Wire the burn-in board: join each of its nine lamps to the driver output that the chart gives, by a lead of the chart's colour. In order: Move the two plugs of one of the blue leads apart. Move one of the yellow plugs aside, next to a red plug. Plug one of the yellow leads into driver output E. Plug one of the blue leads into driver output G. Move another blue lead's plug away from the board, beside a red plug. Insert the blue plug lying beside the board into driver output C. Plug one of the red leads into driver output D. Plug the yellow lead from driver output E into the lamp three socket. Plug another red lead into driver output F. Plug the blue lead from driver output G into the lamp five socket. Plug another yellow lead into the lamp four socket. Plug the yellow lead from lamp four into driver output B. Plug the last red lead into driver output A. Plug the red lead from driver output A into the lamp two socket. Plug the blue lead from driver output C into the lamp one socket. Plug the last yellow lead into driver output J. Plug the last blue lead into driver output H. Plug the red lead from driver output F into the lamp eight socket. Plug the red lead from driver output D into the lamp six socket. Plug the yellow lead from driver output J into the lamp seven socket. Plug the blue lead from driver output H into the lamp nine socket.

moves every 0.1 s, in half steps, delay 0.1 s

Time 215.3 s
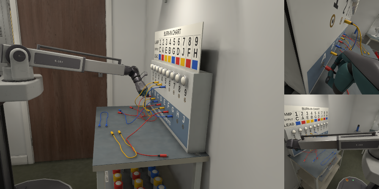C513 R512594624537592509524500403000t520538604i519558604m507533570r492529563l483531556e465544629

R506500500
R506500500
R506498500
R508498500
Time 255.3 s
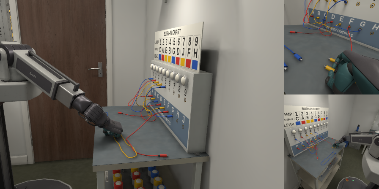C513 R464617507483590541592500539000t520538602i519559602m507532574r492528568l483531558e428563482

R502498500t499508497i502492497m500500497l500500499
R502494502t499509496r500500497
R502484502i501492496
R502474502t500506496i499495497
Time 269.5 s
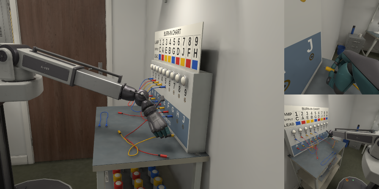C513 R534601475553584509516500401000t517539604i519559603m507532570r492529564l483531557e477553501

R534472507
R536492507
hold
hold
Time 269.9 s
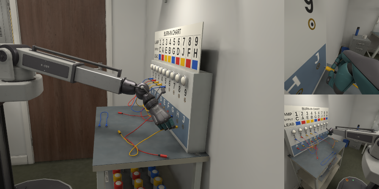C513 R540593476555582512521500402000t518539604i519559603m507532570r492529564l483531557e479548501

hold
hold
R506502502498494504500
R512502504496490508500
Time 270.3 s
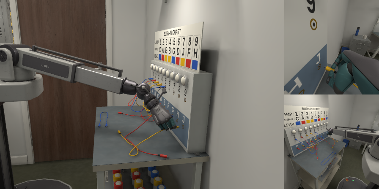C513 R540593476555582512521500402000t518539604i519559603m507532570r492529564l483531557e479548501

R514502506496490510500
R514500506498490510500t502510494i502492496
R512500504
R508500502
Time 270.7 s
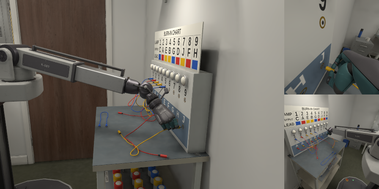C513 R542593477549586514528500404000t518539604i519559603m507532570r492529564l483531557e483546500

R506500502
R506500502
R506500502
R508500502t502511493i500491495
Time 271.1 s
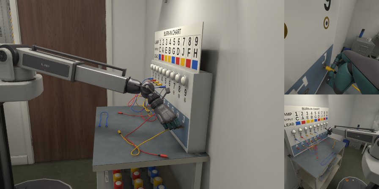C513 R543593477548586514529500404000t518539604i520558603m507532570r492529564l483531557e484546500

Rt502513491i501489493
Rt503515489i502488492
Rt503517487i503487491
Rt503519486i503485490
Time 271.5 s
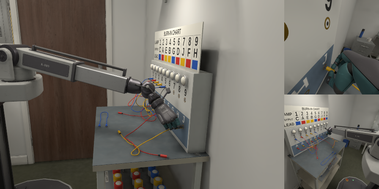C513 R544593477548586515529500404000t518539604i519558603m507532570r492529564l483531557e485546500

Rt504521483i504483487
R506498504t504522483i504482487
R508498506t504522482
R510498506
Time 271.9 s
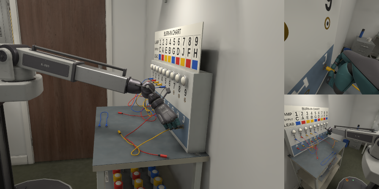C513 R544593477548586515529500404000t518539604i519558603m507532570r492529564l483531557e485546500

R512498506
R514500506
R514500508
R516502507
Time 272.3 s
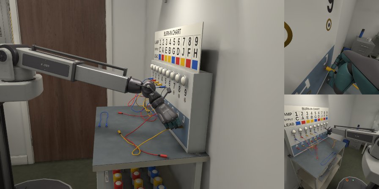C513 R545593477548586514529500404000t517539604i519558603m507532570r492529564l483531557e486546500

R516502507
hold
hold
hold
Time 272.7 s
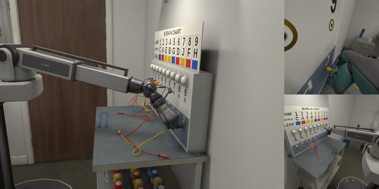C513 R546593478548586514529500404000t517539604i519558603m507532570r492529564l483531557e487546500

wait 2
Rt504521483i504483489
R504502504t502511493i502491495r500500499
R500502504t500500499i500500499r500500499
Rt500499500i500501500r499500500
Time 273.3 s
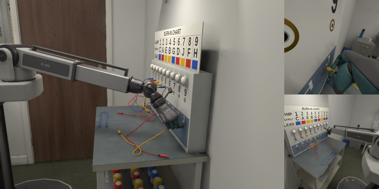C513 R546593478548586514529500404000t518539604i519558603m507532570r492529564l483531557e487546500

Rr499500500
R502502502t500498500i500501500r500500499
Rt500497501r500500499
Rt500494501i499505501m500500502r500500501l500500501
Rt500492501i498508502m500502508r500501507l500500506
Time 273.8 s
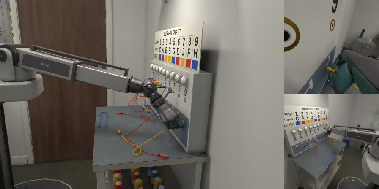C513 R546593478548586515529500404000t518537604i519560603m507532570r492529565l483531557e487546501

Ri498508503m499503510r500501506l500500505
Ri499503501m499503512l500501509
R498498498t500499499i500499500r499502507
R490484496m500501506l500501506
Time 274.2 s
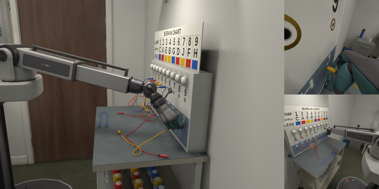C513 R546593478548586515529500404007t518530605i517569605m507535580r492530571l482531563e487546501

R478468495498502500500m500501503r499501503l500501505
R460458493498506502500m500501502r500500502l500501502
R442456492500512502500r500500501l500501502
R422464495500520500500m500501501r500500501
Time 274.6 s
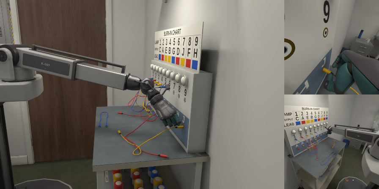C513 R541587477548587513527499404007t518529604i518567605m506536586r491531577l482532569e482541501

R408476497500526502500
R404486501500530502500
R408490501500530502500
R418492501500526502500
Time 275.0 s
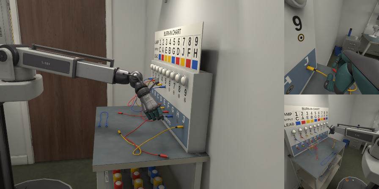C513 R523581476549587505510500401007t518530604i518567605m506536586r491531578l482532570e468536505

R434494500500522502500
R464498501500514502500
R488500500
hold
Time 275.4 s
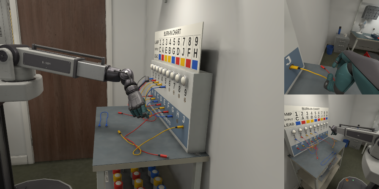C513 R509580476549587497495500400007t518530604i518567605m506536586r491531578l482532570e458534509

hold
hold
hold
B501503500
B504512500
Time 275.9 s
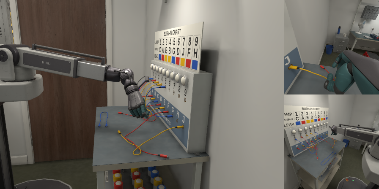C513 R509580476549587497494500400007t518530604i518567605m506536586r491531578l482532570e458534509

B508525500
B511538500
B514548501
B517555501
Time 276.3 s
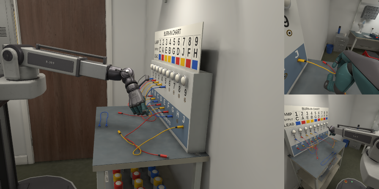C513 R509580488549587497494500400007t518530604i518567605m506536586r491531578l482532570e459534519

B518559501
B518560500
B517556500
B515550501
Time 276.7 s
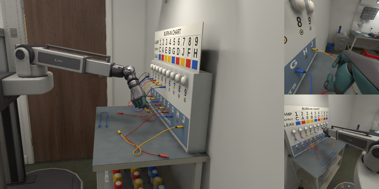C513 R510580515549587497495500400007t518530604i518567605m506536586r491531578l482532570e460534544

B512540501
B508528500
B504514500
hold
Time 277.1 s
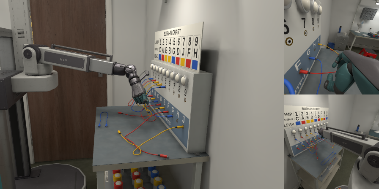C513 R511580531549587497495499400007t518530604i518567605m506536586r491531578l482532570e460534562

hold
hold
hold
R482508503500510500500
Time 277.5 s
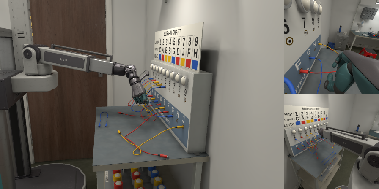C513 R511580531549587497495500400007t518530604i518567605m506536586r491531578l482532570e460534564

R462516503500520500500
R442522506500530502500
R428526508500536504500
R416530508502544502500
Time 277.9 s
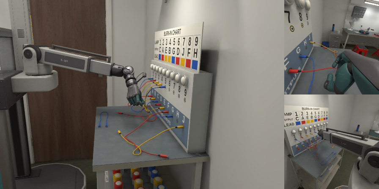C513 R501583531547588489479500402007t518530604i518567605m506536586r491531578l482532570e457536566

R408534507502550502500
R404538509502552504500
R404538511502552506500
R402540509502552506500
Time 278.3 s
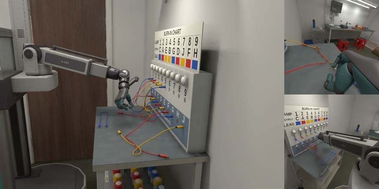C513 R481590532540588475446500416007t518530604i518567605m506536586r491531578l482532570e450541572

R404540509502552504500
R406544509504550504500
R414546508504546504500
R432554506504536504500
